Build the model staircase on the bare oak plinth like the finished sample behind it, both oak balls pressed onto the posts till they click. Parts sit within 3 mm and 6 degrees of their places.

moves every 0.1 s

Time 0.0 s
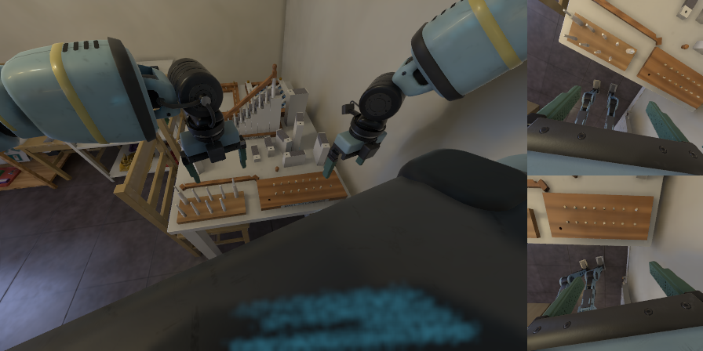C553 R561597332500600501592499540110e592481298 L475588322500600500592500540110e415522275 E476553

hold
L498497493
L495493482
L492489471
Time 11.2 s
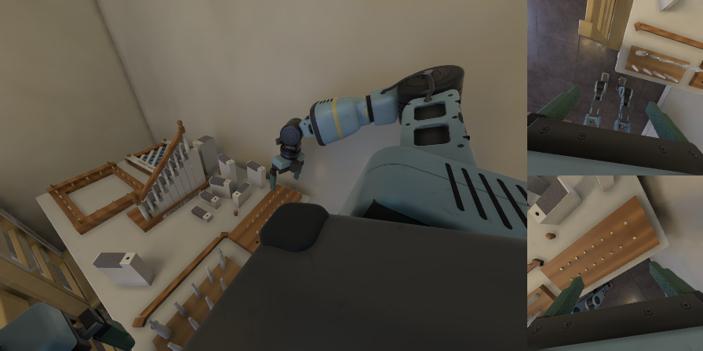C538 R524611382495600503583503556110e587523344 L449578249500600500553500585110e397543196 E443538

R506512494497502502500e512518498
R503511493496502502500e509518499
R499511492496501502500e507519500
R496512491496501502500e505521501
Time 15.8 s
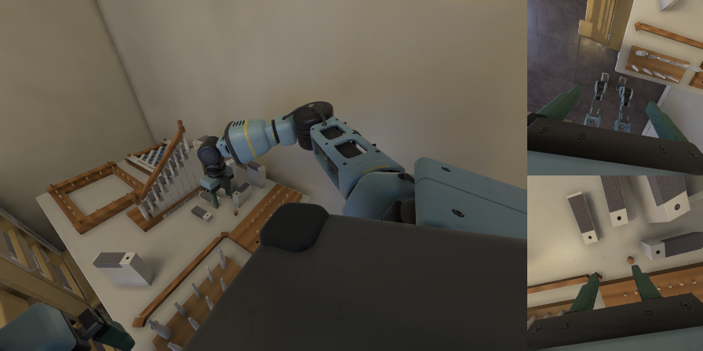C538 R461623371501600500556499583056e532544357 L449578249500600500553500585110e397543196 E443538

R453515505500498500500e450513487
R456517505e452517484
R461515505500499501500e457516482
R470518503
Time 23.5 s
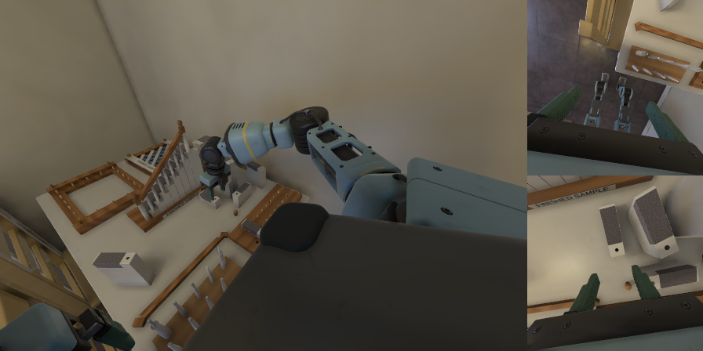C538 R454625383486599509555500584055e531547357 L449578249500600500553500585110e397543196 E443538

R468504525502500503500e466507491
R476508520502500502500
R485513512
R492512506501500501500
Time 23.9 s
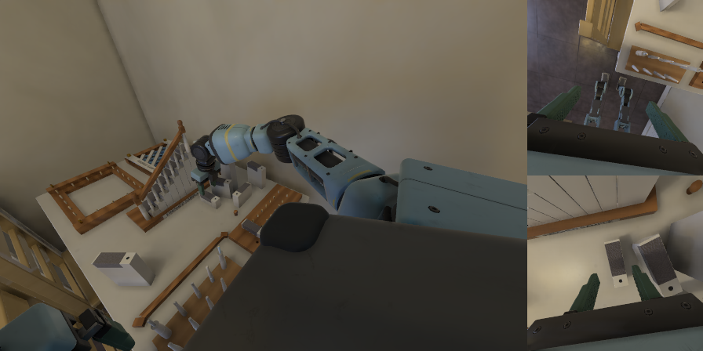C538 R443628391483598511554500584055e518551353 L449578249500600500553500585110e397543196 E443538

hold
R500501501
hold
hold
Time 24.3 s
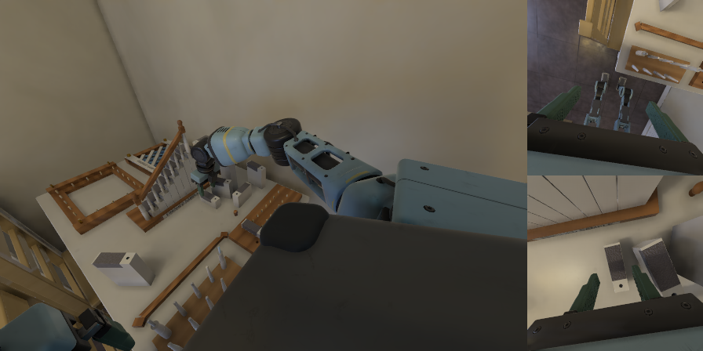C538 R443629392483598512554500584055e517552353 L449578249500600500553500585110e397543196 E443538

R500510501
R500520502500501501500
R500524502
R499522502
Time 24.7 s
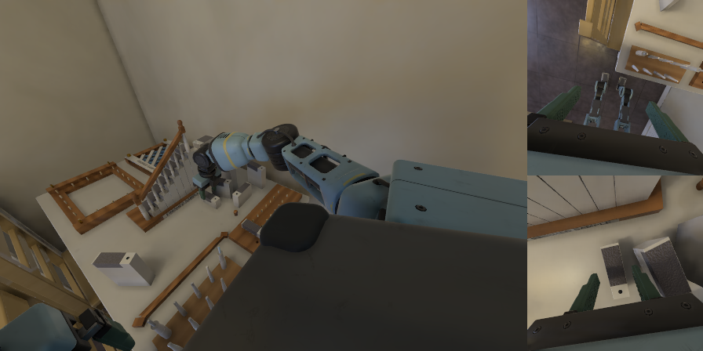C538 R443636393482598512555500584055e516556352 L449578249500600500553500585110e397543196 E443538

R499518500
R500513500
R500507501
hold
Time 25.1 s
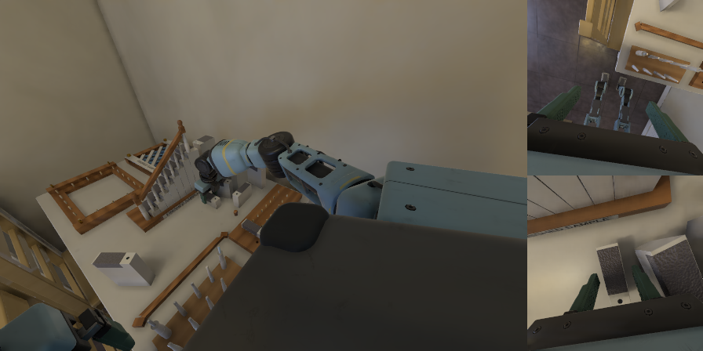C538 R443642393482598512555500583055e514560350 L449578249500600500553500585110e397543196 E443538

hold
R500499500500500500460
R500499500500500500460
R500500500500500500460
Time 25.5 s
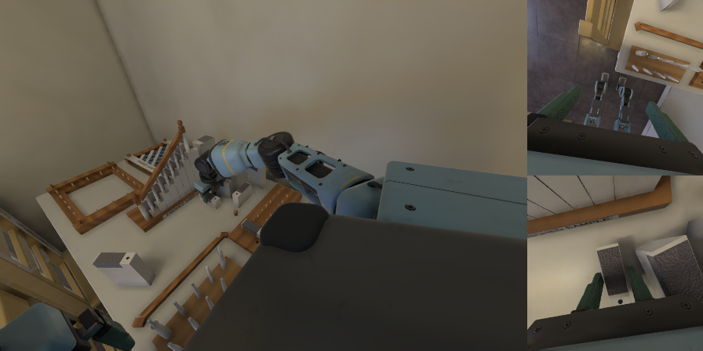C538 R442642393482598512555500584034e514560350 L449578249500600500553500585110e397543196 E443538

R500500500500500500460
hold
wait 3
R501490500
R502479499e508483506
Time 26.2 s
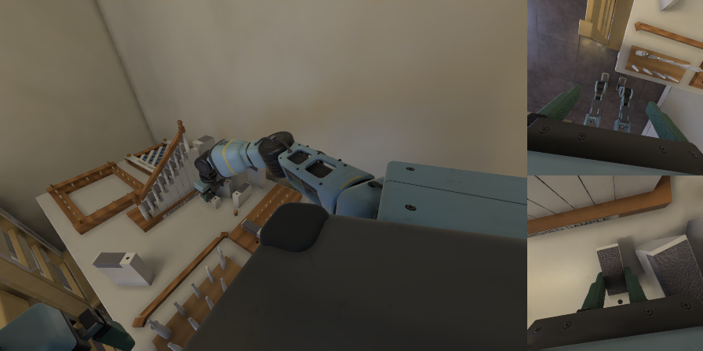C538 R443641393482598512555500584031e515559351 L449578249500600500553500585110e397543196 E443538

R509470495
R518467489
R528470484
R537477479
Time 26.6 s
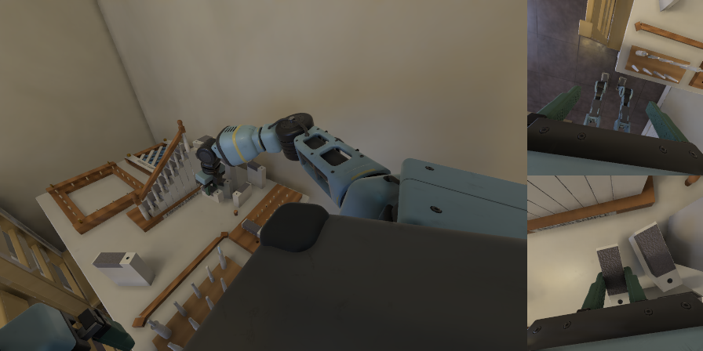C538 R450627389482598512555500584031e528549356 L449578249500600500553500585110e397543196 E443538

R542485476499501500500e549484508
R543491474
R543496474
R544500474
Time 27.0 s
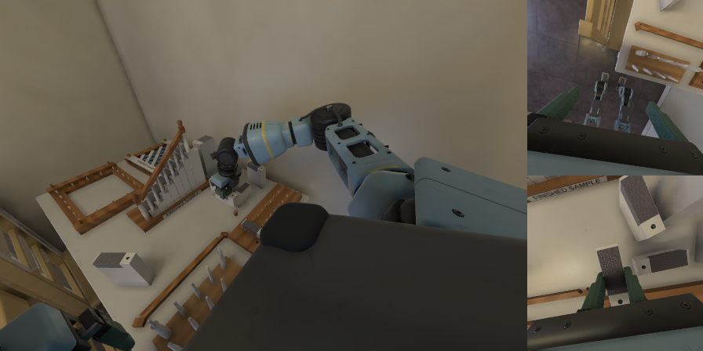C538 R468623378482598512556500583031e549544358 L449578249500600500553500585110e397543196 E443538

R544501474499501500500
R544502474
R542503475
R539505477
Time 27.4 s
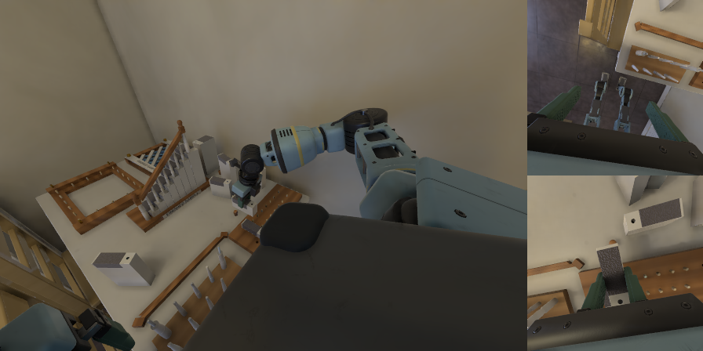C538 R487624366481598512556501583031e570546354 L449578249500600500553500585110e397543196 E443538

R533508480
R526511484
R517513490500501500500
R509513495
